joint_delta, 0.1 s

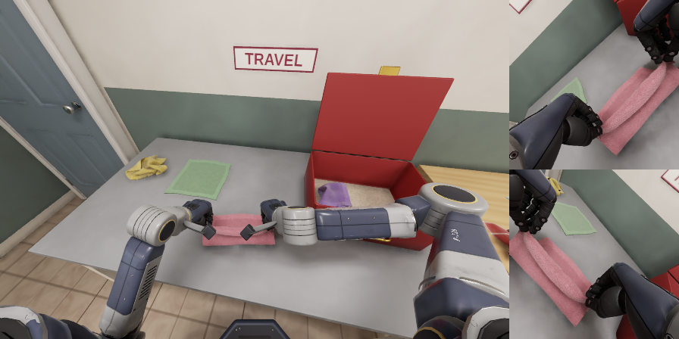R joints 33 80 -101 122 36 -78 81, 412 -42 895, 5 1 -100, 96 26 5, 0, tips 16 37 125, 22 50 126, 2 47 125, -13 47 122, -27 49 109. L joints 58 19 -66 129 18 -95 8, 412 160 894, 5 -1 -100, -97 24 -5, 0, tips 17 -41 125, 23 -53 126, 3 -50 125, -13 -47 122, -28 -49 109. Torso joints 539. Base. Head 0 42. Camera 117 0 1407, 74 0 -67, 0 -100 0

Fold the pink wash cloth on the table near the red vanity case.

R497500490457513533478500t504536482i496478489m502491495l500501500 L489525497456512522513500t503464481i496521490m501508495r500499500l500499500 B500500500
